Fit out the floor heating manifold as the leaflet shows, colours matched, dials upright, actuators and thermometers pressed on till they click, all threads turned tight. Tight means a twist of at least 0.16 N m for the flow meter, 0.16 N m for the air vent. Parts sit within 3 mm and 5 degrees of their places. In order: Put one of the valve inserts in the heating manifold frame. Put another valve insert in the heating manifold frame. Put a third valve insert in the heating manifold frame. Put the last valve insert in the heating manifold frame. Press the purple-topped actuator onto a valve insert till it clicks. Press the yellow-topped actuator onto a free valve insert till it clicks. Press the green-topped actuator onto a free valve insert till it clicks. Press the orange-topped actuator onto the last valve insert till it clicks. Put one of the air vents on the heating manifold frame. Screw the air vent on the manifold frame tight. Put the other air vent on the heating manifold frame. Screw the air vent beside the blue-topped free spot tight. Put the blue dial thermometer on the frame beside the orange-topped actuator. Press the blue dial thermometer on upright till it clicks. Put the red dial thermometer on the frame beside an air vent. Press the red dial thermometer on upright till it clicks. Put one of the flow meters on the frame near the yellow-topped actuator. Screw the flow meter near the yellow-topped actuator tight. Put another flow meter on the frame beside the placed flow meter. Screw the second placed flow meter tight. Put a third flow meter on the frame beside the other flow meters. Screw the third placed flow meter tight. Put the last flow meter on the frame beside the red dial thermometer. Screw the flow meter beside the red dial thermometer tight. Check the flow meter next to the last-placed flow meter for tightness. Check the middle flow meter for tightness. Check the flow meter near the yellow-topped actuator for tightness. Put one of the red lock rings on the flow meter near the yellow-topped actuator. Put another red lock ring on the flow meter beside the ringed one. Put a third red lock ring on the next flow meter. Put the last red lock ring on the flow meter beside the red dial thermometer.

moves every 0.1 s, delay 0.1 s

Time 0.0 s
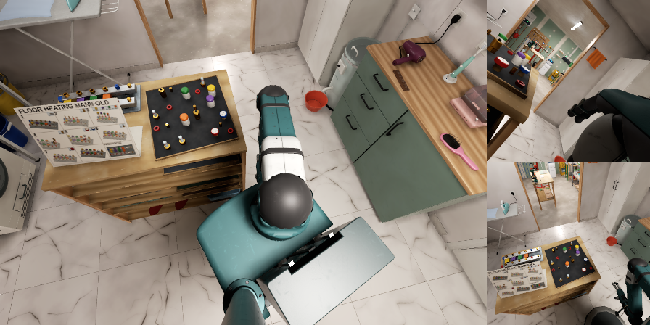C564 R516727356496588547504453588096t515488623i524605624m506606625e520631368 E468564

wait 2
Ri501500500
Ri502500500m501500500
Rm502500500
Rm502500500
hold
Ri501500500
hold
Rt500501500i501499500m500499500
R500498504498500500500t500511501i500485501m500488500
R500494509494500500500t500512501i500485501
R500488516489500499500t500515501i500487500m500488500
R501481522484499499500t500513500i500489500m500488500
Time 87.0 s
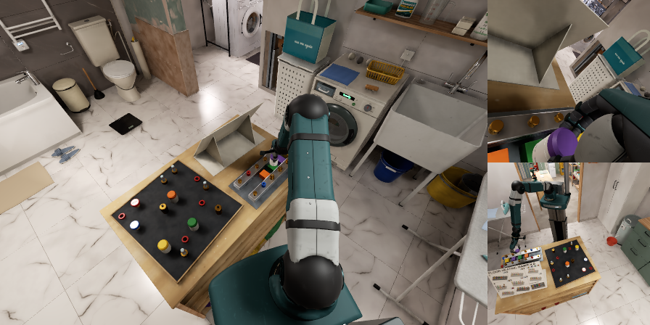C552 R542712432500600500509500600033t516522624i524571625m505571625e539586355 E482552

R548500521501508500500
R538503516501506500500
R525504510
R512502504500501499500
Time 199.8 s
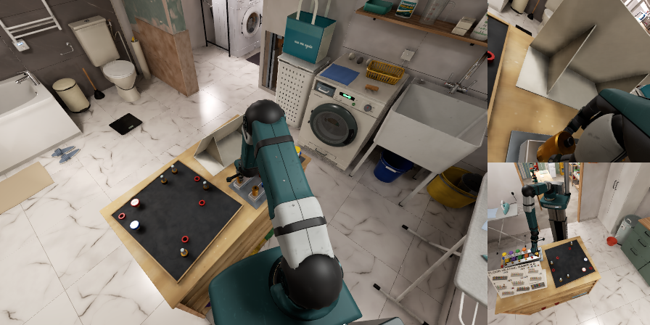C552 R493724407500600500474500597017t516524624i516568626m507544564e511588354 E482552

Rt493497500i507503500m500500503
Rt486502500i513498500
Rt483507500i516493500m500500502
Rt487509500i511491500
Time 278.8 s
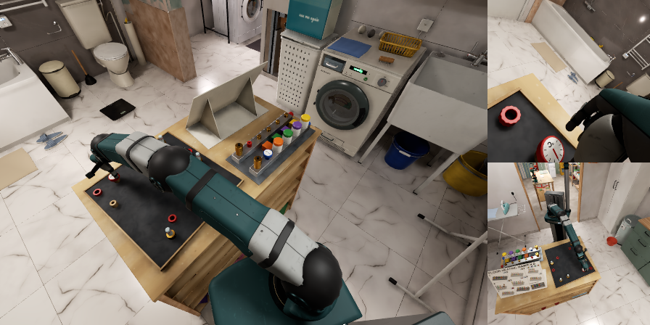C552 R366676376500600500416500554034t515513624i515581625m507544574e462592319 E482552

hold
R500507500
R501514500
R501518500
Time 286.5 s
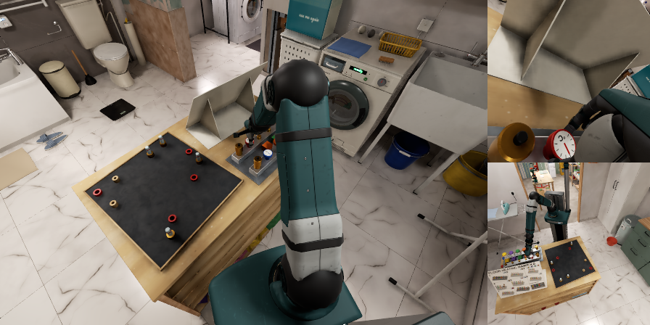C552 R504673419500600500484500599026t515518624i516574625m507545565e522554334 E482552

Rt484503500i515497500m500500503
Rt482507500i517493500
Rt488509500i512492500
Rt496509500i504492499m500500501
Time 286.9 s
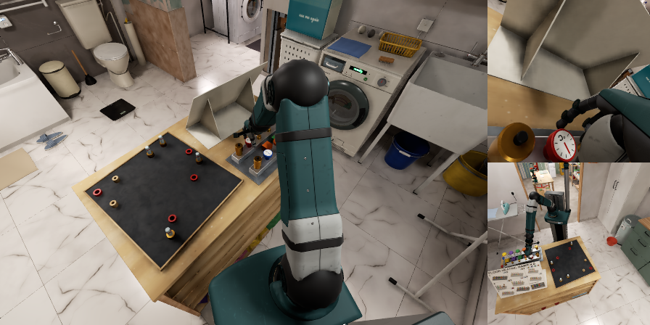C552 R504673419500600500484500599019t497523624i534569626m507545568e522554334 E482552

Rt503509500i497491499
Rt506509500i495491499m500500501
Rt506505500i496494499
Rt505503500i496496499m500500501
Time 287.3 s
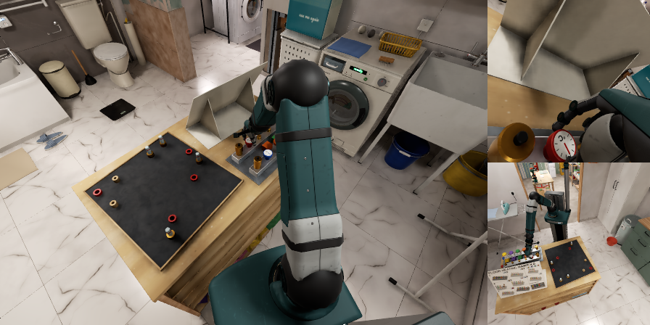C552 R504673419500600500484500599010t499529624i533564626m507545569e522554334 E482552

Rt506503500
Rt506503500i495496499
Ri495496499
Rt507504499i495496498
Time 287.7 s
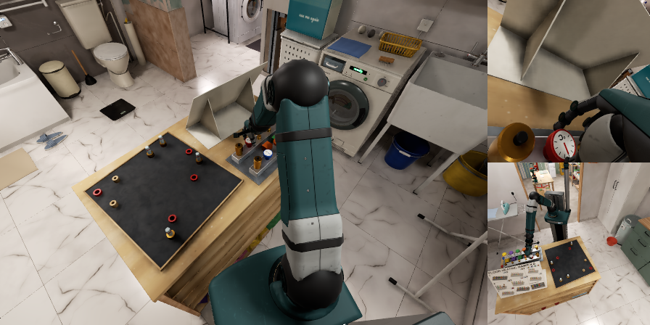C552 R504673419500600500484500599014t501526625i531566626m507545569e522554334 E482552

Rt507504499i495496498m500500501
hold
Ri496495499
Rt500499500i500501500
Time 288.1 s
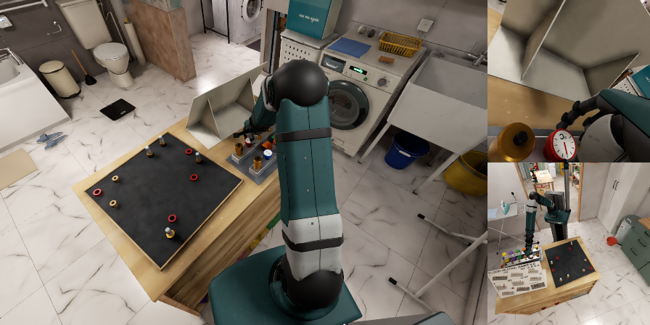C552 R504673419500600500484500599017t504524624i527568626m507545570e522554334 E482552

Rt498497500i502503500
Rt497497500i502503500
Rt496499500i503501500
Rt495501500i505499500
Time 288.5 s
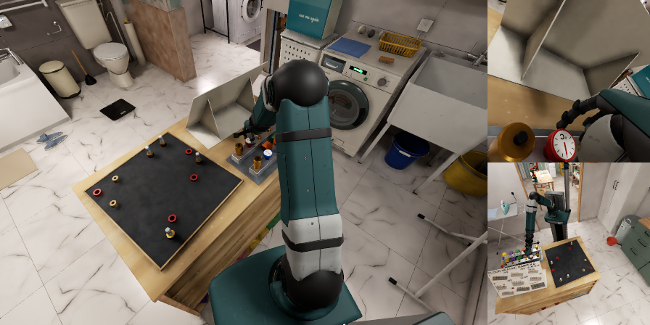C552 R504673419500600500484500599021t501521624i530571626m507545570e522554334 E482552

Rt493504500i506496500
Rt494504500i505496500
Rt498506500i501495500
Rt503507500i497493499
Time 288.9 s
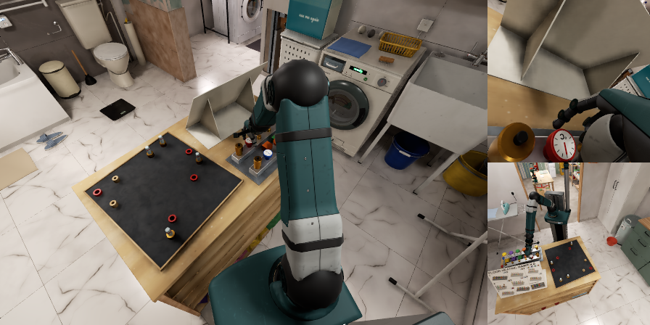C552 R504673419500600500484500599014t495526624i535566626m507545570e522554334 E482552

Rt507509500i495492499
Rt507506500i495494499
Rt506504500
hold
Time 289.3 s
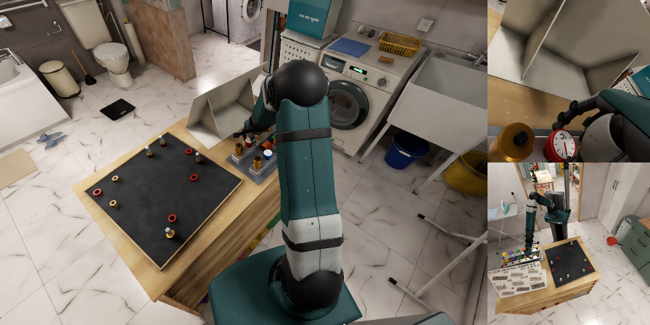C552 R504673419500600500484500599011t498528624i533565626m507545570e522554334 E482552

hold
hold
Rt505505500
hold
hold
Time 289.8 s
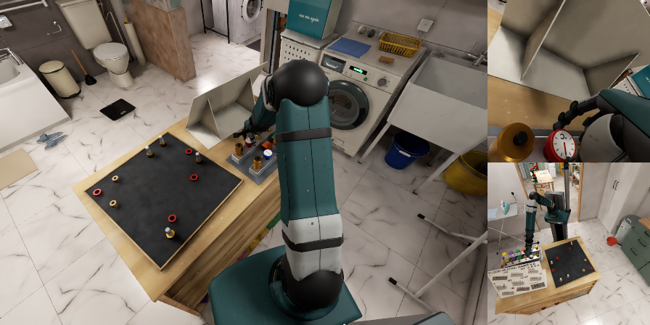C552 R504673419500600500484500599012t499527624i532565626m507545570e522554334 E482552

hold
Rt503506499
Rt501503500i499497499
Rt498498500i502501500
Rt497497500i502503500
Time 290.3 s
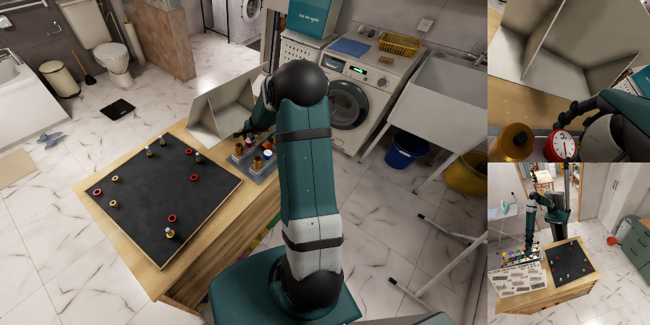C552 R504673419500600500484500599013t498527624i533565626m507545570e522554334 E482552

Rt501495500i499505500
Rt508492500i492507500
Rt515492500i486507500
Rt516494500i484505500
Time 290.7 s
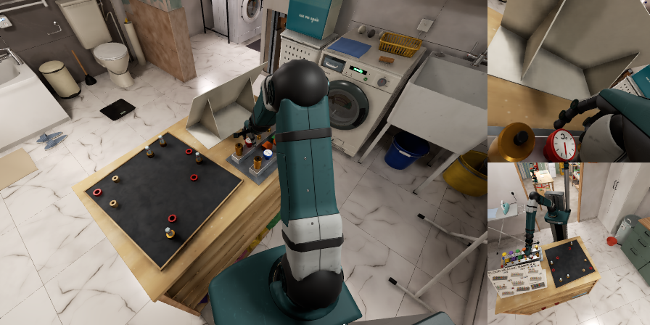C552 R504673419500600500484500599021t502521624i529571626m507545570e522554334 E482552

Rt499501500i501500500
Rt503500500i496502500m500499503
Rt503500500i496502500m500499504
Rt507497500i494503500
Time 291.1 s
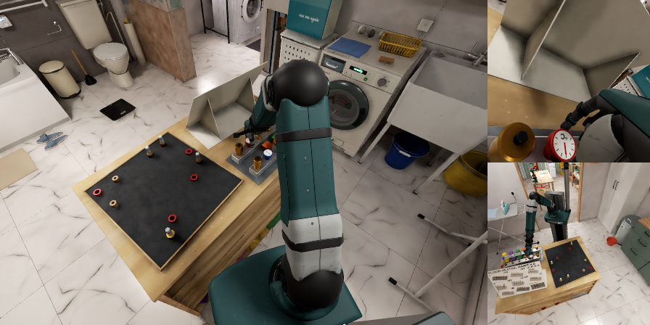C552 R504673419500600500484500599026t511519625i519575626m507544572e522554334 E482552

R500500500500501501500t504496500i496504500
R501500499500503502500
R501500499500503502500
R501499499500503502500
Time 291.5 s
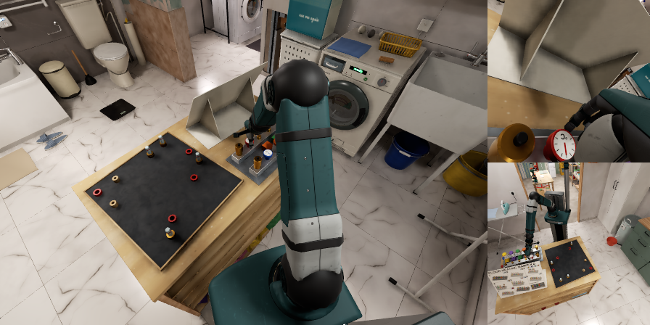C552 R504673419498600500486500599031t515515625i515579626m507544574e522554334 E482552

R500499500500502502500
hold
hold
hold
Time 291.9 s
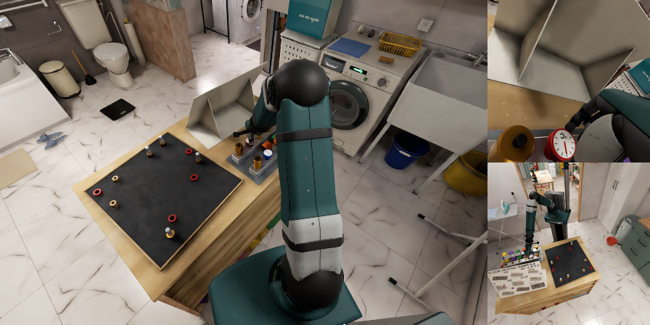C552 R504673419497600500488500599031t515515625i515579626m507544574e522554334 E482552

Rt500506500i500493500
hold
Rt500506500i500493500
Rt500505499i500492499
R500500500500500500500t500505499i500497499
